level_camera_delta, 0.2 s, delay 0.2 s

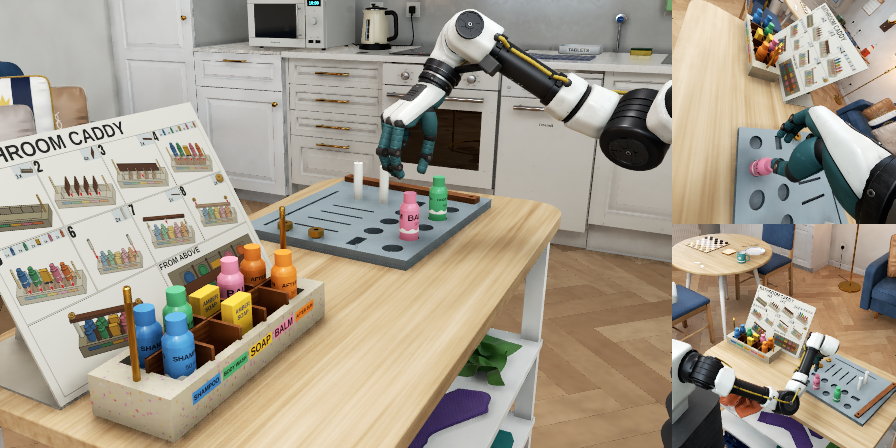R 120 280 1119, 0 100 -1, -88 -1 -48, 33, tips 14 23 124, 24 71 126, 7 71 126, -10 40 66, -21 39 60. Base. Camera 429, 0 32 95, 100 1 0

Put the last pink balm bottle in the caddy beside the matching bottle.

R505523524501501499499t500500500i500500500m500500500r500500499l500500500 B500500500
